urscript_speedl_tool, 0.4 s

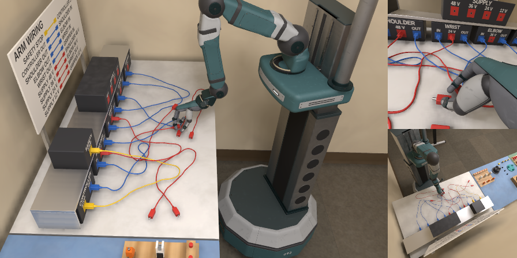R -49 986 1121, -27 84 -47, -87 0 50, 4, tips 15 33 123, 16 60 124, 6 44 74. Base. Camera 1814, 1 66 75, 100 -1 0

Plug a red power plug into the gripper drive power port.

speedl(in_tool([-0.014, -0.002, 0.024, 0.01, 0.00, 0.00]), a=5)
rq_move(226)
set_thumb([0.000, 0.000, 0.000])
set_index([0.000, 0.000, 0.000])
set_middle([0.000, 0.000, 0.000])
set_base([0.000, 0.000, 0.000])
